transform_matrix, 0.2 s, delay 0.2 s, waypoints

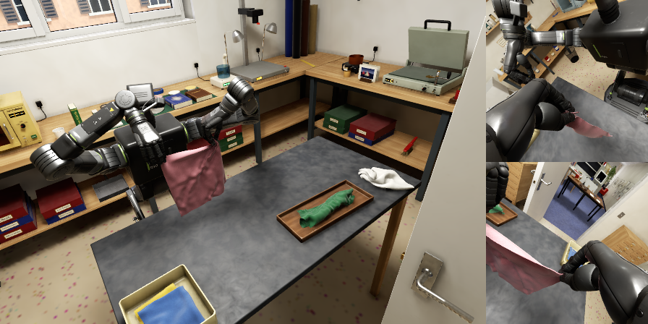R 430 -90 310, 12 5 -99, 99 -1 12, 0, tips 15 43 125, 22 50 126, 7 51 127, -12 47 122, -27 49 109. L 432 121 311, -10 -2 -100, 47 88 -6, 0, tips 15 -40 125, 21 -53 127, 2 -49 126, -12 -47 122, -28 -49 109. Base. Camera 1303 -333 823, -70 47 -54, 59 80 -8
right matrix: 0.002 0.993 0.122 0.430 0.999 -0.009 0.052 -0.090 0.053 0.122 -0.991 0.310; gripper: 0.000; thumb: 0.015 0.043 0.125; index: 0.022 0.050 0.126; middle: 0.007 0.051 0.127; ring: -0.012 0.047 0.122; little: -0.027 0.049 0.109
left matrix: -0.877 0.470 -0.097 0.432 0.474 0.880 -0.019 0.121 0.077 -0.063 -0.995 0.311; gripper: 0.000; thumb: 0.015 -0.040 0.125; index: 0.021 -0.053 0.127; middle: 0.002 -0.049 0.126; ring: -0.012 -0.047 0.122; little: -0.028 -0.049 0.109
base: 0.000 0.000 0.000

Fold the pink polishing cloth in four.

right matrix: 0.002 0.993 0.116 0.429 0.999 -0.008 0.054 -0.091 0.054 0.116 -0.992 0.307; thumb: 0.020 0.078 0.105; index: 0.018 0.029 0.115; middle: 0.005 0.037 0.119
left matrix: -0.814 0.572 -0.101 0.431 0.574 0.819 0.012 0.122 0.090 -0.049 -0.995 0.308; thumb: 0.020 -0.078 0.105; index: 0.019 -0.029 0.115; middle: 0.005 -0.039 0.120
